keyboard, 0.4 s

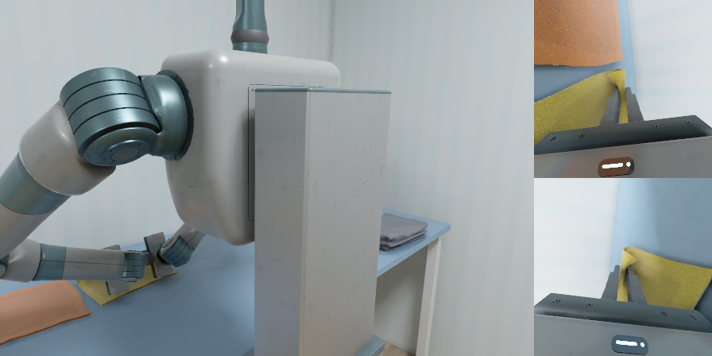R -416 535 1152, -65 40 65, 28 92 -28, 16. L -513 535 1052, -65 40 65, -28 -92 28, 14. Base. Camera 563, 0 22 98, 100 -1 0

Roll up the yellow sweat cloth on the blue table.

R> a7 w6 L> a7 w7 x1
